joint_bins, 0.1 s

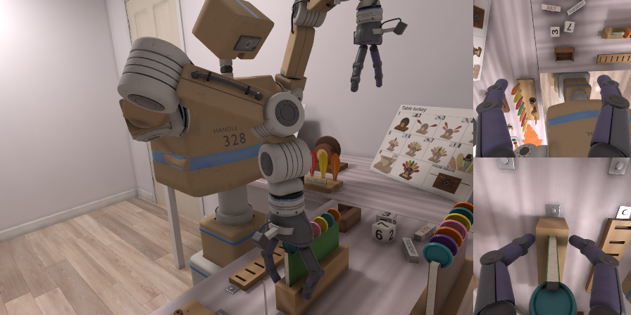R joints 115 27 -126 98 -62 16 -21, 419 -251 54, 1 1 -100, -100 0 -1, 49, tips 0 -33 146, 0 32 147. L joints 161 -4 -143 72 -79 80 -133, 370 174 384, 0 0 -100, 0 -100 0, 126, tips 0 75 146, 0 -74 147. Torso joints 436. Base. Camera 718 -642 424, -71 66 -25, 70 71 -8

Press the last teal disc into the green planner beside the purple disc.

131 128 129 128 126 131 128 100 128 128 128 128 128 128 128 128 128 128 128 128 128 255 128 128 128 128 128 128 128 128 128 128
